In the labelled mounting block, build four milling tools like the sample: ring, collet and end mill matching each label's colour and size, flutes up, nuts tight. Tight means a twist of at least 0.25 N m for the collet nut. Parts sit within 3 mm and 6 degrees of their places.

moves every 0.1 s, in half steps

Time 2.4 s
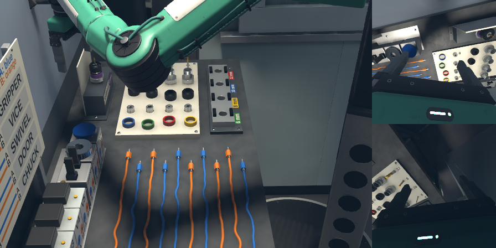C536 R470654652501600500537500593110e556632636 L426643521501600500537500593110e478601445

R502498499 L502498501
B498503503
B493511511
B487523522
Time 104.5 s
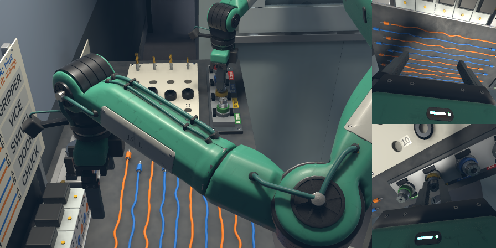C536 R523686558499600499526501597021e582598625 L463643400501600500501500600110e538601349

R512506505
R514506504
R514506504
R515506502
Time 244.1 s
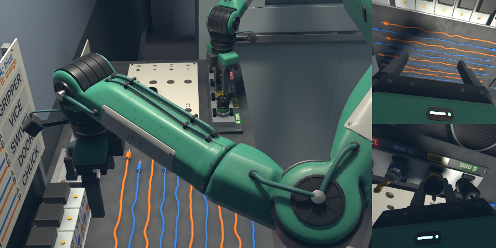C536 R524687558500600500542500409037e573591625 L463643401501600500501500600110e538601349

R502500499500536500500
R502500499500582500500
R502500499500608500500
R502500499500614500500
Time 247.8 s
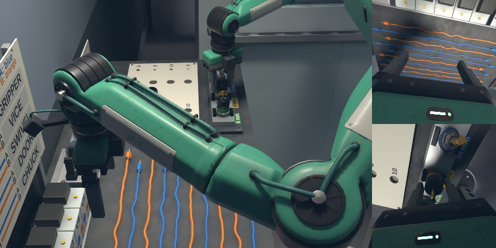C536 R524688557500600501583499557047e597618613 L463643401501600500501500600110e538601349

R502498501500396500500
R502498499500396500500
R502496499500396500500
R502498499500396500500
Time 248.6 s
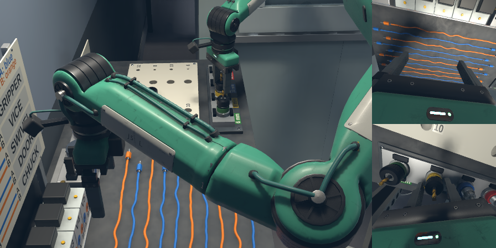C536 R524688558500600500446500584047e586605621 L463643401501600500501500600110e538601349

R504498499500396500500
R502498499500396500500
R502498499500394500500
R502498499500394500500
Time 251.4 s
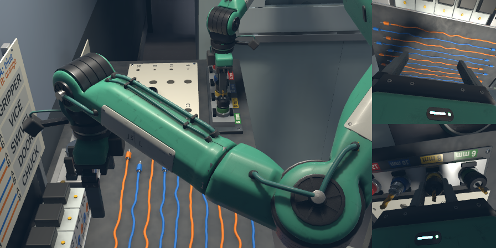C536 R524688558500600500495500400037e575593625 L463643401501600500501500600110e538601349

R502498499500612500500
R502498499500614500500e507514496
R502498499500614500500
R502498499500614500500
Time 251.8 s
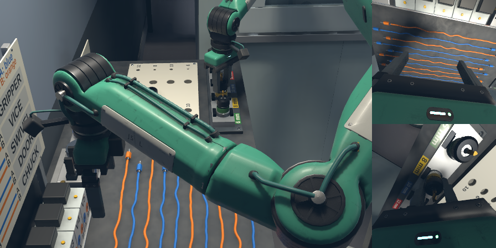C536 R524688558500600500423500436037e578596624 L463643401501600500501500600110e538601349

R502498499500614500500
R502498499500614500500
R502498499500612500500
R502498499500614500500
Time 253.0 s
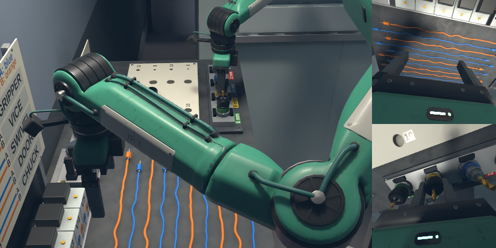C536 R524688558500600501524499597037e591611618 L463643401501600500501500600110e538601349

R504498499498614501500e524532476
R503498497498616501500
R501498498500612500500
R501498498500610500500
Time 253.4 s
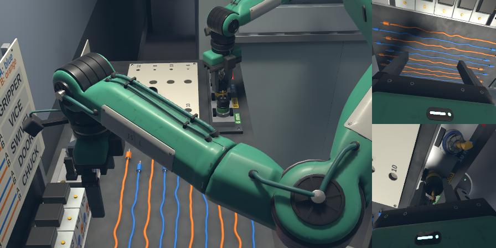C536 R524688558500600501588499548037e597619612 L463643401501600500501500600110e538601349

R501498498498576501500
R502498499499534502500
R502498499
hold
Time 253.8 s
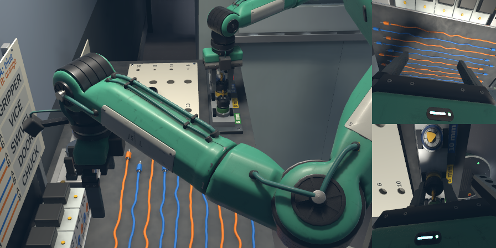C536 R524688558500600501599500515037e601623609 L463643401501600500501500600110e538601349

R502498499500498500510
hold
R502498499500498500500
R502498499500466500500
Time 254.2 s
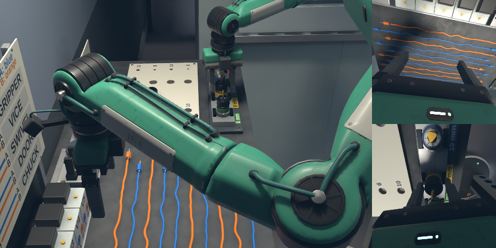C536 R524688558500600501599500516047e601623609 L463643401501600500501500600110e538601349

R502498499500424500500
R502500499500402500500
R502500499500396500500
R502498499500396500500
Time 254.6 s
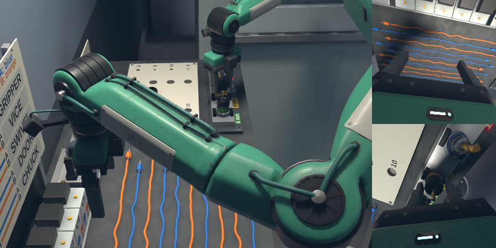C536 R524688558500600501570499572047e595616614 L463643401501600500501500600110e538601349

R502496499500396500500
R502498499500396500500
R502498501500396500500
R502498499502396499500
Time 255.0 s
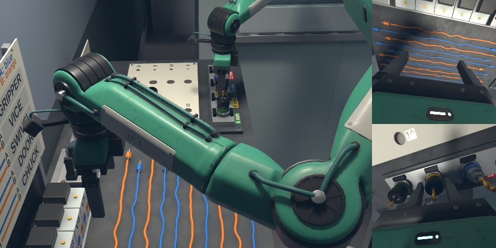C536 R524688558500600501501499600047e590609619 L463643401501600500501500600110e538601349

R502498499502396499500
R502498499500396500500
R502498499500396500500
R502498499499394498500
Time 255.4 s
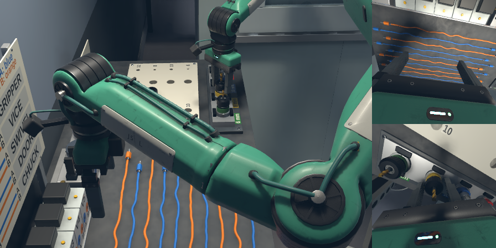C536 R524688558499600501431499573047e585604622 L463643401501600500501500600110e538601349

R502498499500394500500
R502498501500396500500
R504498499500396500500
R502498499502396499500
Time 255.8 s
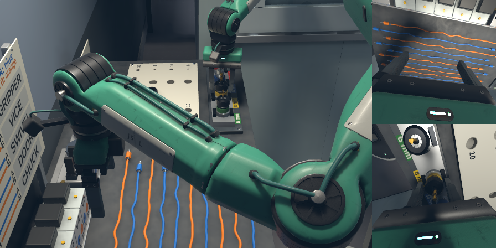C536 R524688558500600500400500504047e581600623 L463643401501600500501500600110e538601349

R502498499502396499500
R502498499500396500500
R502498499500396500500
R502498499500396500500
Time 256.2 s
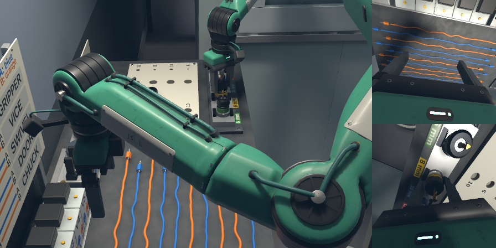C536 R524688558500600501425500434047e578596624 L463643401501600500501500600110e538601349

R502498499500396500500
R502498499500394500500
R502498499500398500500
R502498499500430500500
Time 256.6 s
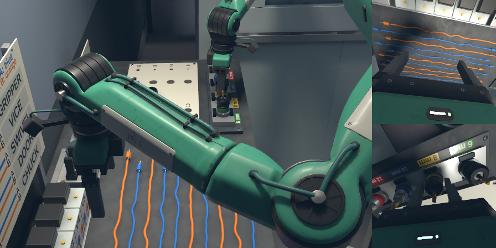C536 R524688558500600500491500400047e575593625 L463643401501600500501500600110e538601349

R502498499500470500500
hold
hold
R502500499500500500478
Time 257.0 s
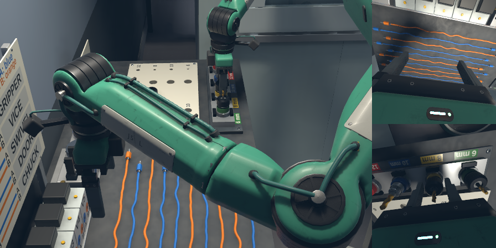C536 R524688558500600500505500400047e574593625 L463643401501600500501500600110e538601349

hold
hold
R502498499
R502498499500504500500
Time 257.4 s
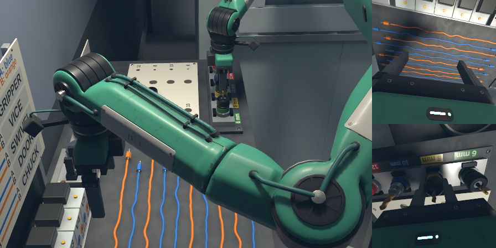C536 R524688558500600500505500400036e574593625 L463643401501600500501500600110e538601349

R502498499500536500500
R502498499500576500500
R502498499500598500500e505510496
R502498499500604500500
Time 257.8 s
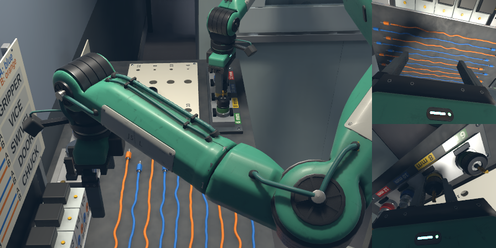C536 R524688558500600500452500412036e576594624 L463643401501600500501500600110e538601349

R502498499500606500500
R502498499501606502500
R502498499501604502500
R502498499500606500500
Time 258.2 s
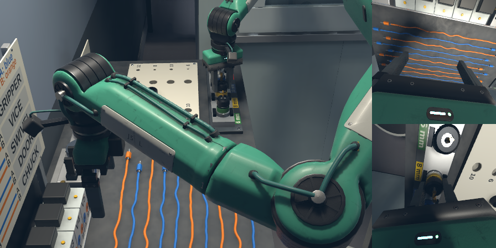C536 R524688558500600500404500471036e579597624 L463643401501600500501500600110e538601349

R502498499500606500500
R502498499500606500500
R502498499501606502500
R502498499501606502500
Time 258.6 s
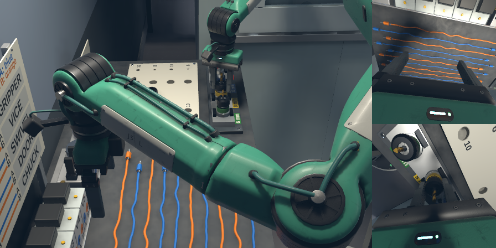C536 R524688558500600501411499546036e582601622 L463643401501600500501500600110e538601349

R502498499498606501500
R502498499498606501500
R502498499500604500500
R504498499500604500500
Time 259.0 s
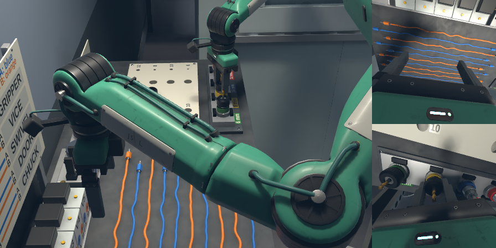C536 R524688558500600501468499595036e587606620 L463643401501600500501500600110e538601349

R504498499500604500500e518524489
R504498499500606500500
R504498499500606500500
R504498499499604502500
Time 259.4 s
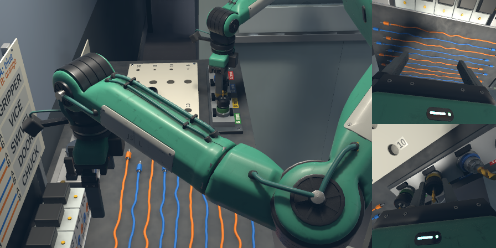C536 R524688558500600501544499590036e591611618 L462643401501600500501500600110e538601349

R504498499499606502500
R502498499500606500500
R502498499500606500500
R502498499500604500500e527540465
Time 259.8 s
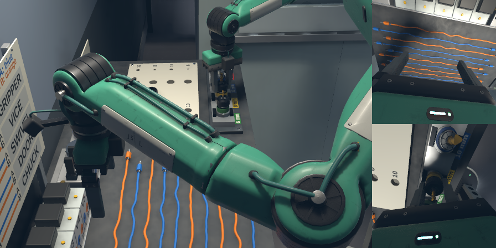C536 R524688558500600501594499534036e598619612 L463643401501600500501500600110e538601349

R502498499498592501500
R502498499498574501500
R502498499501556502500
R501498498501540502500
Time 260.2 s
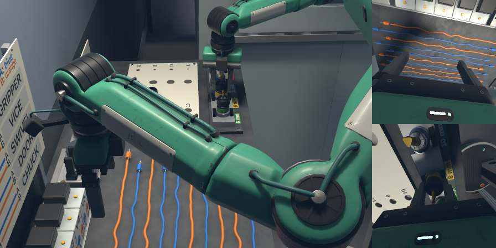C536 R524688558500600501599500485036e603626606 L463643401501600500501500600110e538601349

R502498499500524500500
hold
hold
R502498499500502500513
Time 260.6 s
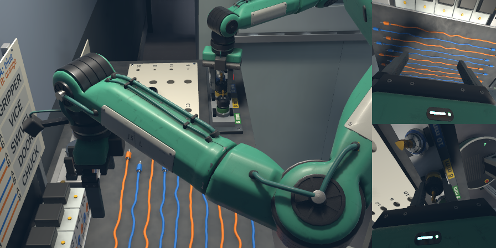C536 R524688558500600500598500479038e604627604 L463643401501600500501500600110e538601349

hold
hold
hold
R502498499500500500504
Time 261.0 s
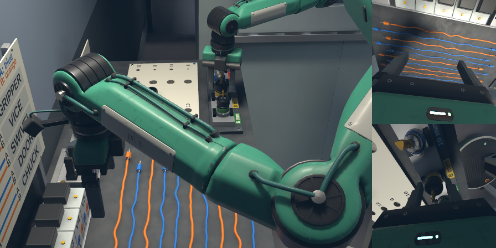C536 R524688558500600500598500478053e604627604 L463643401501600500501500600110e538601349

R502480499500478500500
R501458498500450500500e473466537
R498430501500434500500
R492414502500430500500
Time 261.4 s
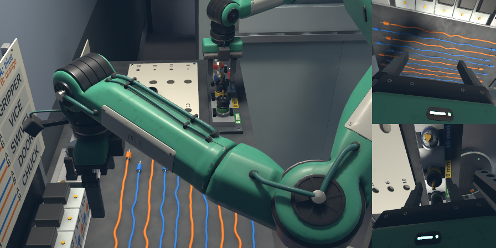C536 R523678558500600501599500514053e600621610 L463643401501600500501500600110e538601349

R463432509500430500500
R431472512502430499500
R409506516502430499500
R404526515500430500500
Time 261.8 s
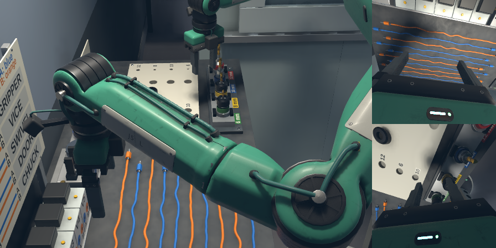C536 R508674560500600501579499561053e586616613 L463643401501600500501500600110e538601349

R407534517500432500500
R407536517500432500500
R409534516500430500500
R409534516500432500500
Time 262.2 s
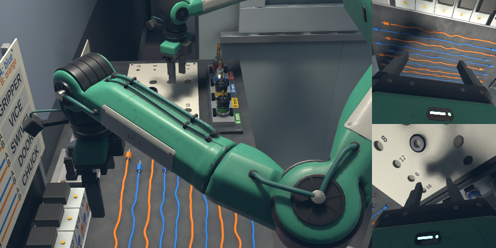C536 R488682564501600501539499592053e571617608 L463643401501600500501500600110e538601349

R409534518501454502500
R413536515501480502500
R432532511
R454528507
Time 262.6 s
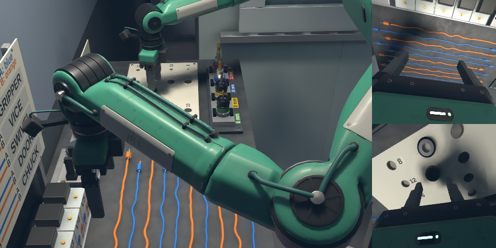C536 R471689567501600501525499597053e558618600 L462643401501600500501500600110e538601349

R478518504
R494506502
hold
hold
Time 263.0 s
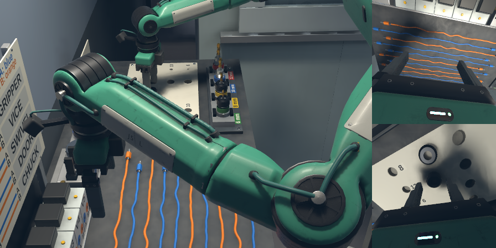C536 R469691567500600501525499597053e556619597 L463643401501600500501500600110e538601349

R502522499
R502542501
R504540499
R502524499500500500472
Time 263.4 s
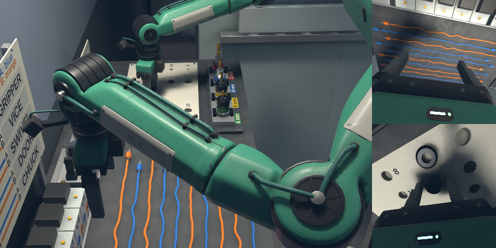C536 R469698567500600501525499597051e556621595 L462643401501600500501500600110e538601349

R502510499
hold
hold
R502496501
R504484501
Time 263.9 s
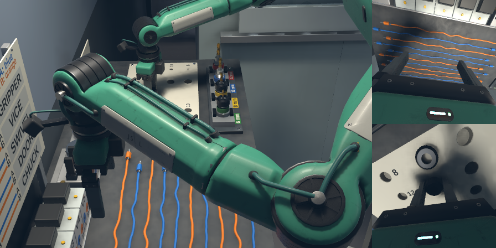C536 R469699567500600501525499597036e555621595 L463643401501600500501500600110e538601349

R506468500501492502500
R520450505501454502500
R538442508500412500500e514456554
R556448513499390498500
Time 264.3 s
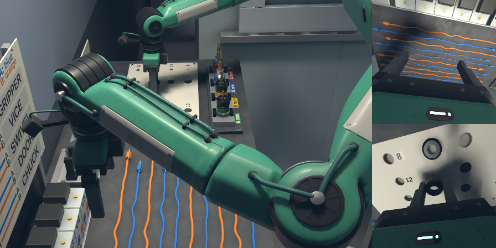C536 R473690568499600501493499600036e558616602 L463643401501600500501500600110e538601349

R568458513499384498500
R577466515500382500500
R579470514500382500500
R577470515499384498500
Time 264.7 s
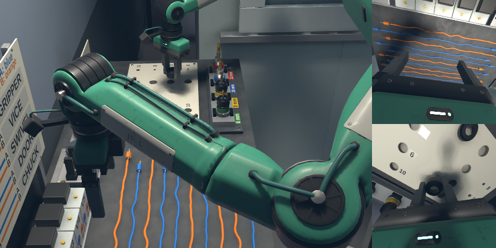C536 R488683571499600500420499560036e567605616 L463643401501600500501500600110e538601349

R575470516499386498500
R577470515500386500500
R579470514500384500500
R577470515500384500500
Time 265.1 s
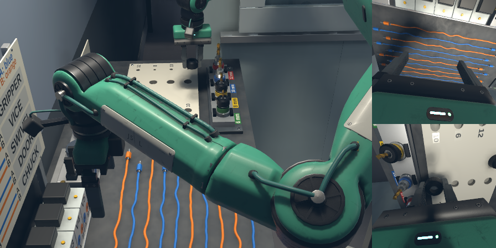C536 R504677575499600499402499480036e577592626 L463643401501600500501500600110e538601349

R575470516500386500500
R573472514502386499500
R566476512502386499500
R550486508500384500500
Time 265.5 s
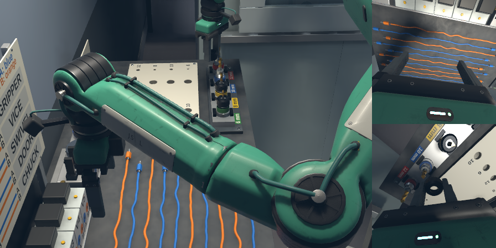C536 R518671578500600500449500414036e585578632 L463643401501600500501500600110e538601349

R537494506500392500500
R520498503500432500500
R506498500500474500500
hold
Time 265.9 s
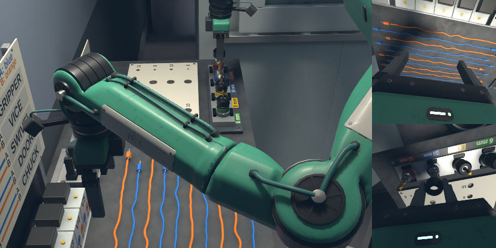C536 R523671579500600499498499400036e587575634 L463643401501600500501500600110e538601349

hold
R502498499500500500500
hold
R506508498
R508526500
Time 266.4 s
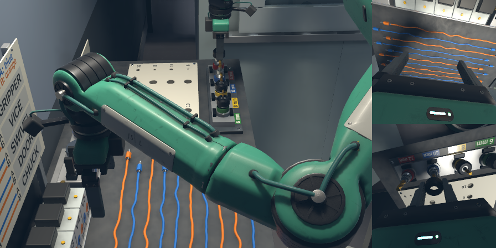C536 R523671579500600499499499400036e587575633 L463643401501600500501500600110e538601349

R508544500
R506554500
R504552499
R501540498
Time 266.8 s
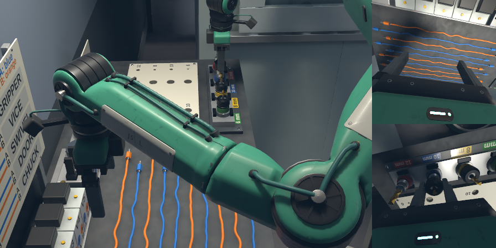C536 R524682579500600499499499400036e585581632 L463643401501600500501500600110e538601349

R502524499
R502514499
R502508499
hold
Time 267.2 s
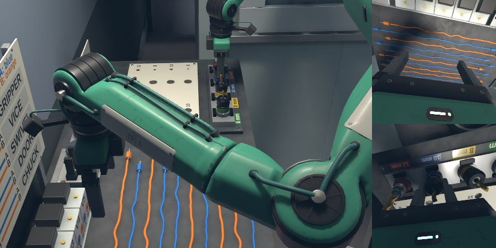C536 R524686579500600499498499400036e585583631 L463643401501600500501500600110e538601349

hold
hold
R502502499500544500500
R502502499500588500500
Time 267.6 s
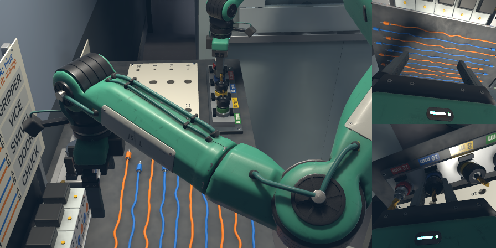C536 R524686579500600499478499402036e585583631 L463643401501600500501500600110e538601349

R502502499500606500500
R504502499499608498500e499508498
R504502501499608498500
R504502501499608498500
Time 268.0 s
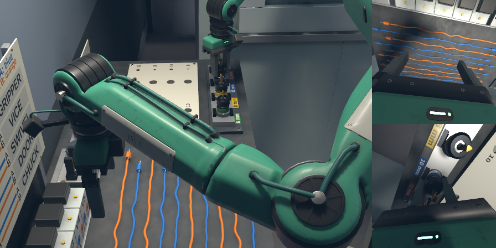C536 R524686579500600499416500446036e586584631 L463643401501600500501500600110e538601349

R504502501499610498500
R504502501499608498500
R504502501499610498500
R504502501499608498500
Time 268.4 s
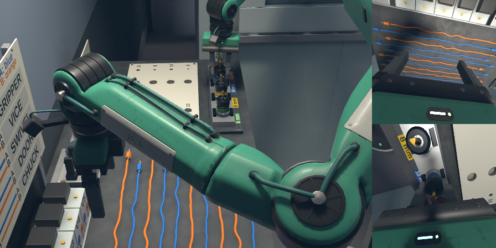C536 R524686579499600499402500521036e588586630 L463643401501600500501500600110e538601349

R504502501499608498500
R504502501499610498500
R506502500499610498500
R506502500499608498500
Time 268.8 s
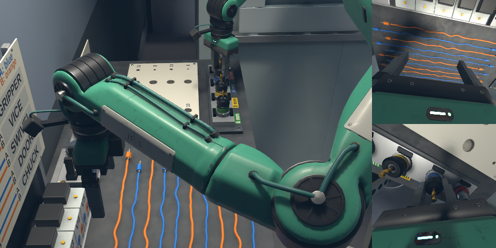C536 R523686579499600499446500584036e590588630 L463643401501600500501500600110e538601349

R506502500499606496500
R506502500499608496500
R506502498499610498500
R506502498499608498500
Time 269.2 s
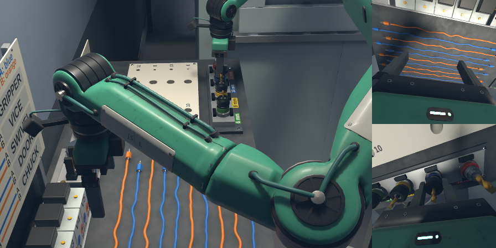C536 R524686579500600500521500598036e592591629 L463643401501600500501500600110e538601349

R506502498498608499500
R506502498498608499500
R506502498499610498500
R506502498499610498500e509522489
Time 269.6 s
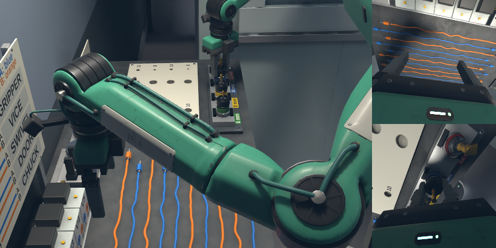C536 R524686579500600500584500554036e595595628 L463643401501600500501500600110e538601349

R506502498499610498500
R505502496499608498500
R505502496500608500500
R505502496498602501500
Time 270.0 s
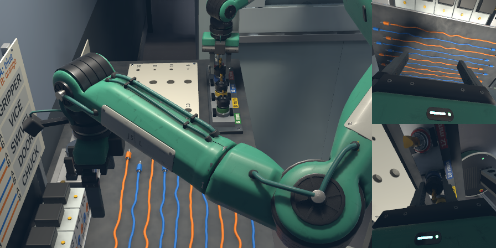C536 R524686579500600500598500480036e598600625 L463643401501600500501500600110e538601349

R504502499498566501500
hold
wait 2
R502498499
hold
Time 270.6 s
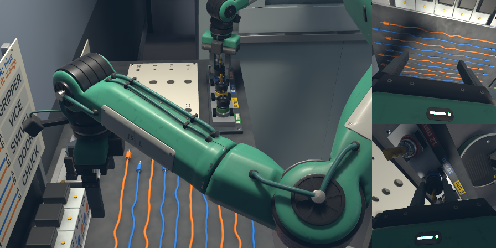C536 R524686579500600499592500461036e600602624 L463643401501600500501500600110e538601349

hold
hold
R502498499500500500511
hold
R502498499500498500500
